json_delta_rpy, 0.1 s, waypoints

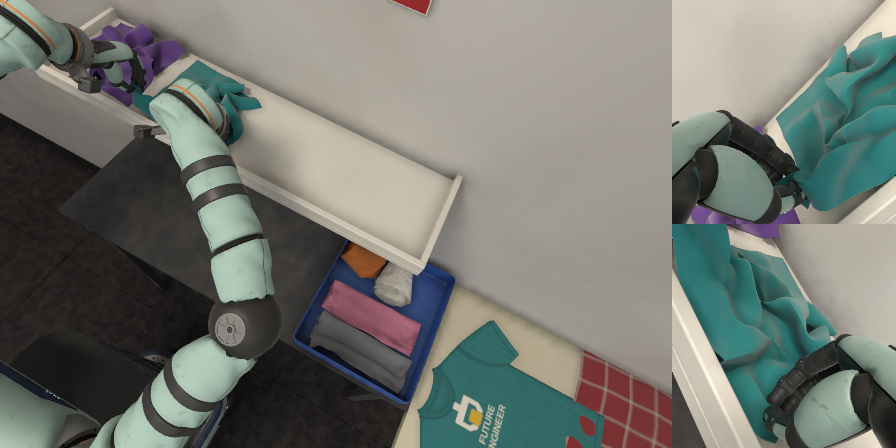R 602 -68 1212, 0 0 -100, 93 36 0, 1, tips 14 37 100, 17 50 103, 3 51 103. L 592 92 1267, 5 0 -100, -100 -3 -5, 0, tips 13 -36 103, 18 -48 105, 4 -46 104. Base. Camera 272 -413 1776, 45 11 -89, 45 -89 12

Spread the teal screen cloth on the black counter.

{"right": {"position": {"x": -1.0, "y": -0.9, "z": -0.4}, "grip": 0.00, "thumb": {"thumb_x": 0.9, "thumb_y": 5.7, "thumb_z": -1.9}, "index": {"index_x": -0.1, "index_y": -5.9, "index_z": -1.0}, "middle": {"middle_x": 0.0, "middle_y": -2.9, "middle_z": 0.0}}, "left": {"position": {"x": 0.0, "y": -0.1, "z": 0.1}, "thumb": {"thumb_x": 1.1, "thumb_y": -10.8, "thumb_z": -4.3}, "index": {"index_x": -0.8, "index_y": 10.1, "index_z": -4.0}, "middle": {"middle_x": 0.3, "middle_y": 2.4, "middle_z": -1.1}}, "base": {"forward": 0.0, "left": 1.0, "turn_left": 0.0}}
